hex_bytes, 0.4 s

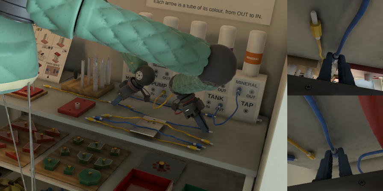R 316 662 1366, 58 76 -29, 45 0 90, 13. L -66 663 1562, -58 77 28, -44 0 -90, 13. Base. Camera 1535, 3 37 93, 100 -9 0

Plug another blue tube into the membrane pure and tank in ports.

5D3686599800800800FEC60880B5AB800800800FFC800800800
